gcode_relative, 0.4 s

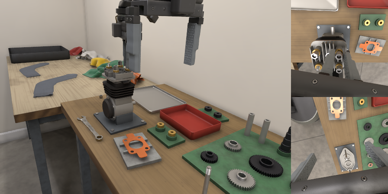R 442 -299 266, 0 0 -100, 100 6 0, 110. L 497 -31 203, 0 1 -100, -17 -99 0, 21. Base. Camera 235 -590 339, 47 80 -37, 87 -49 3

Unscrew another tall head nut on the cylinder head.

T2 G91 G1 X-0.5 Y0.7 Z-0.1 A0.0 B0.0 C-49.9 S21.1
